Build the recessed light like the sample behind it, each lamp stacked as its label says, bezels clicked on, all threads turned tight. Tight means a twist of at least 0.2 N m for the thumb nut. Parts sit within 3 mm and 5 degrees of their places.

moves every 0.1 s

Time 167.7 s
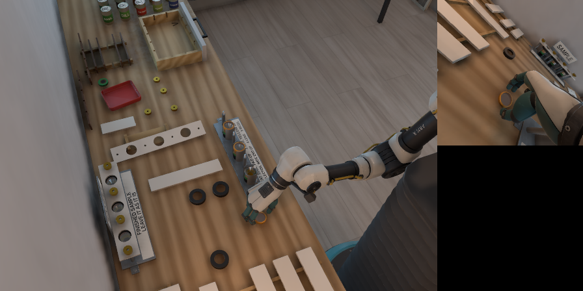C553 R535784399498600499413498450049t515515624i524578625m506580625r490541566l479539560e632750428

R501508499t500501500i500499500m500497500l500499500
R501503499t500507499i500496500m500496499l500500499
Rt501515498i499493499m500493499r500500497l501500497
Rt500501500i500501500m500500501r500500501l501500500
Rt500498501m500502501
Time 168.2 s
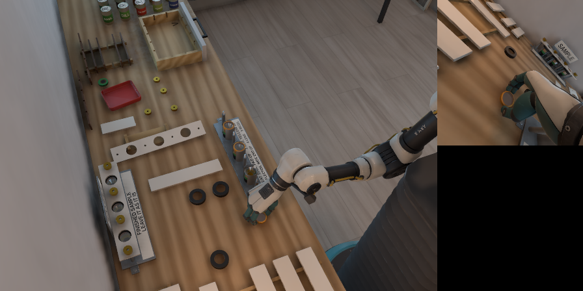C553 R535786399498600499413498450037t515521624i523573625m506574625r490540564l479539558e632750428

Rt500495501r500500502l500500502
Rt500495501m500501500
Rt500503500i500496500m500495500
Rt500504500
Ri500495500m500495500
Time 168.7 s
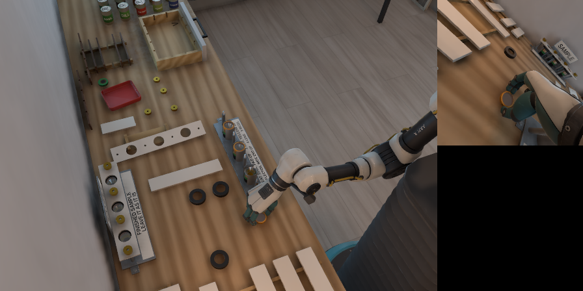C553 R535786398498600499413498450038t515520624i524574625m506573625r490540566l479539560e632750428

Rt500504500i500496500m500495500
Rt500504500i500496500m500495500
Rt500499500i500496500m500499500
Ri500496500
Rt500507499i500498499m500496498r500500499
Rt501516497i499495498m500492497r500500497l500500498
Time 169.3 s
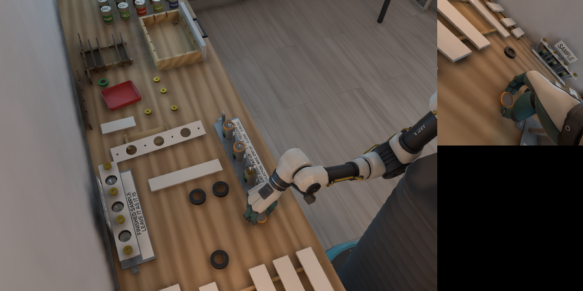C553 R535786398498600499413498450035t515520624i524569625m506570625r490541566l479539559e632750428

Rt502522495i499493498m500489497l501500497
R500498499m500491497r500500497
R500490499i499493499r500500497l501501497
R499476499r500500497
R500460499t501519496i499491498m500490497r500500497l500500498
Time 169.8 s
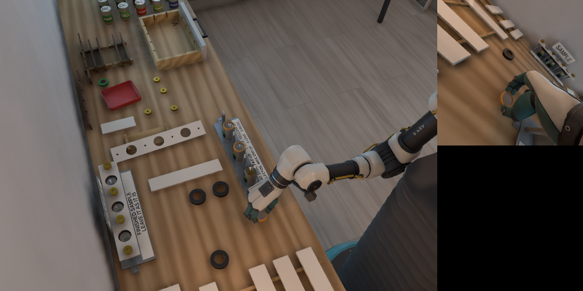C553 R534780399498600499413498450032t516522624i524570625m506569625r490540561l479540555e632750428

R500450503r500500497l500500498
R499447512500502500500
R496455526500504500500r500501497l500501498
R493471541500506500500
R491486552500507499500
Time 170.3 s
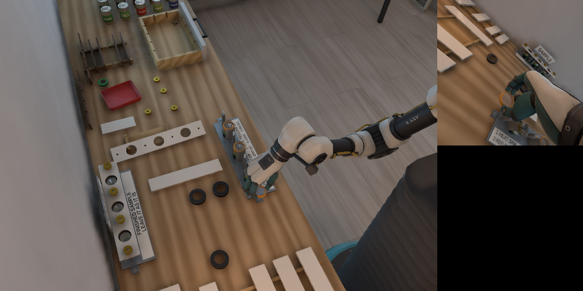C553 R532761411498600499411498455032t516522624i524569625m507570625r490541557l479541552e624746442

R490494556500508499500r500501499l500501499
R491501553500508500500
R492508545500507500500
R494514532500505500500r499501499
R497515516
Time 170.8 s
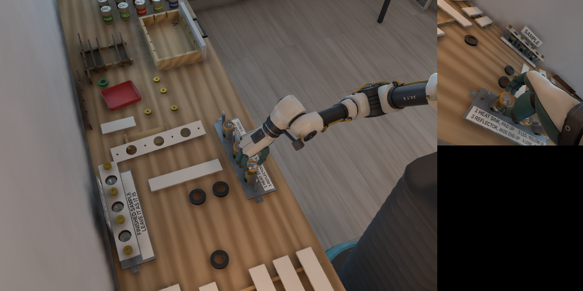C553 R528764433499600499406498466032t516522624i524569625m507570625r490542556l478541551e624731471

R499512505
hold
hold
R501499499
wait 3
R500498498
hold
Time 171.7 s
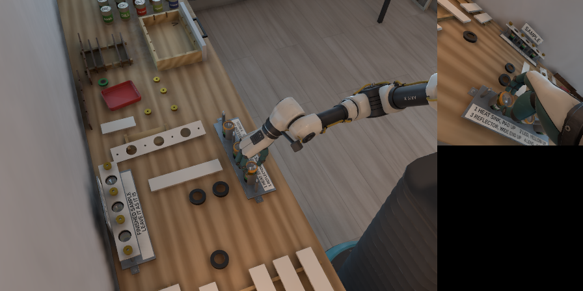C553 R528767434498600499406498466032t516522624i524569625m507569625r490542556l478542551e626732471

hold
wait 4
R500502499
R500506499
R501509499
R501509499
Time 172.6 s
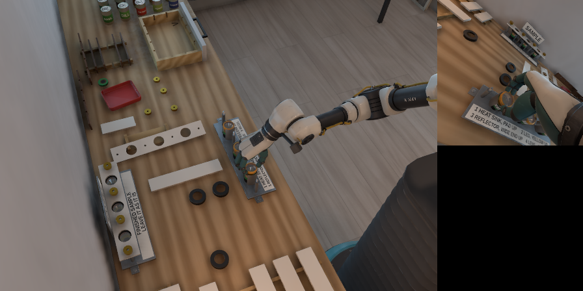C553 R528769434498600499406498466032t516522624i524569625m507570625r490542556l478542551e626733469

R501508499
R500507499
R500504499
hold
hold
hold
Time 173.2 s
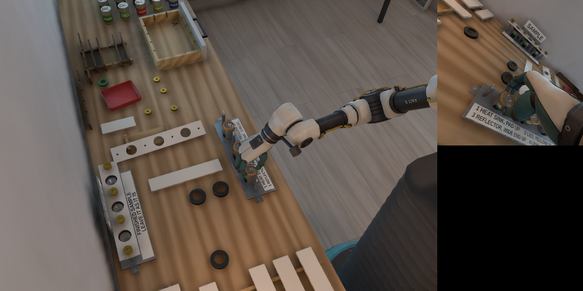C553 R528772434498600499406498466032t515522624i524569625m507570625r490542556l478542551e627735467

Rt501515497i499494499m499492498
Rt500505499i500498499m500497499
Rt500499500i500501500m500501500
Rt500497500i500503500m501503500
Rt500495500i500505500m500505500
Rt500484500i500518500m500519499r500500503l500499502
R501499499t500483500i500519500m500519499r500499504l501498505
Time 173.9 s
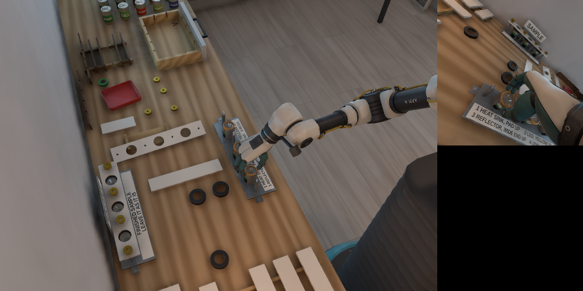C553 R528772434498600499406498466047t515515624i524577625m507577626r490542557l478541552e627735467

Rt500487500i499514500m500514500r500498507l500499504
Rt500495500r500500504
Rr500501503l500500502
R500497499r500500502
R500490498r500500502
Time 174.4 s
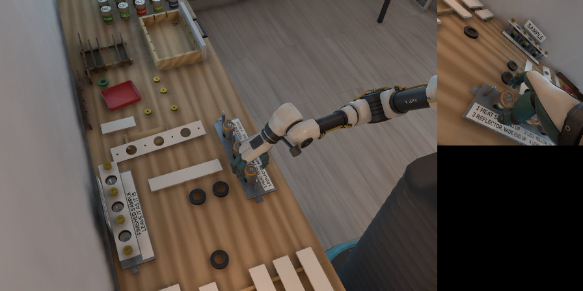C553 R528772434498600499406498466073t515502624i523591625m507591626r490542563l478540557e627735467

R499481495l500500502
R495471485r500499501
R490467472r500499501l501500501
R484474456l501500501
R481487446r500500501
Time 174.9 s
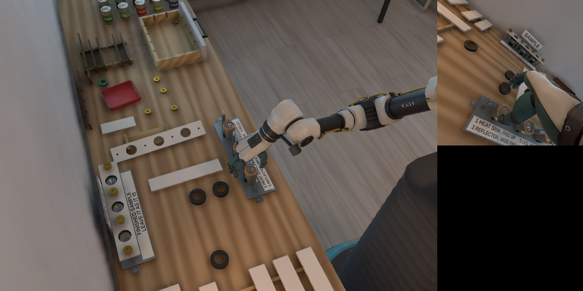C553 R524761424498600499406498466073t515502624i523591625m507591626r490540565l478540559e620738457

R479497440l500499501
R479499440501500500500
R480499440
R481498442
R481498443l501500500
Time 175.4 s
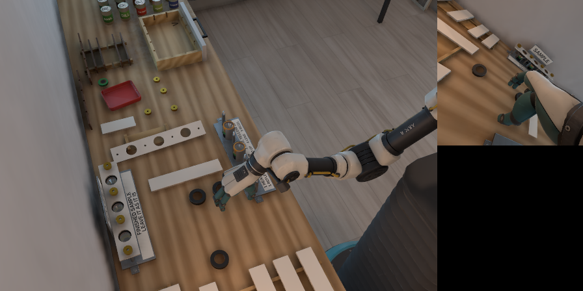C553 R514760395499600499406499466073t515502624i523591625m507591626r490541566l478539560e609742417

R480498443
R481502443
R482508445
R486522457
R490532471
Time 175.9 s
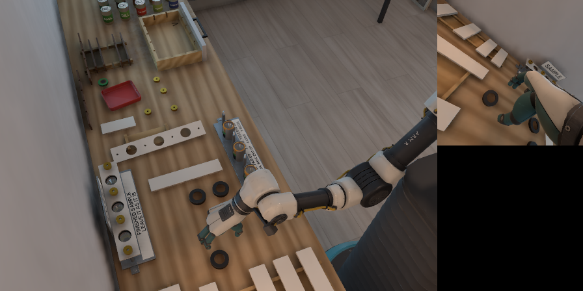C553 R504764368499600500406499465073t515502624i523591625m507591626r490541566l479539560e602733395

R496532486
R499522495
R501512500
R502505500
hold
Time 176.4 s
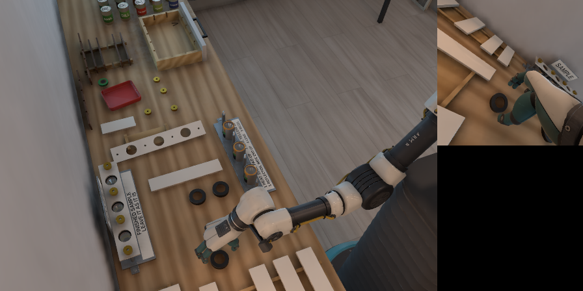C553 R503775364498600499406498466073t515502624i523591625m507591626r490541566l479539560e603732393

hold
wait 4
R502498501
hold
hold
hold
